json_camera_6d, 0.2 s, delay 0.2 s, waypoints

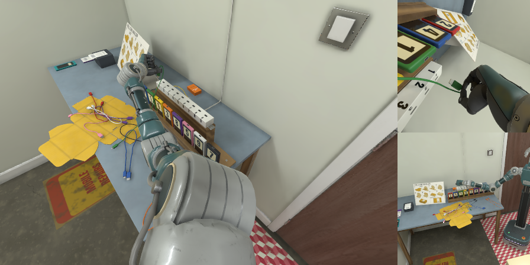R -179 -301 848, 73 -24 64, -64 -57 51, 0, tips 17 39 107, 19 52 109, 7 46 62, -10 44 55, -22 42 51. Base. Head -85 48. Camera 1471, 0 -67 -74
{"arm": {"position": [-0.179, -0.301, 0.848], "rotation": [-0.241, 0.784, 0.572, -0.641, -0.571, 0.513], "gripper": 0.000, "thumb": [0.017, 0.039, 0.107], "index": [0.019, 0.052, 0.109], "middle": [0.007, 0.046, 0.062], "ring": [-0.010, 0.044, 0.055], "little": [-0.022, 0.042, 0.051]}, "base": [0.000, 0.000, 0.000], "head": [-1.482, 0.834]}

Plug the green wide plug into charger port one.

{"arm": {"position": [-0.171, -0.293, 0.872], "rotation": [-0.242, 0.784, 0.572, -0.644, -0.570, 0.510], "gripper": 0.000, "thumb": [0.019, 0.052, 0.099], "index": [0.022, 0.039, 0.100], "middle": [0.007, 0.046, 0.061], "ring": [-0.010, 0.044, 0.054], "little": [-0.022, 0.043, 0.050]}, "base": [0.000, 0.000, 0.000], "head": [-1.482, 0.834]}
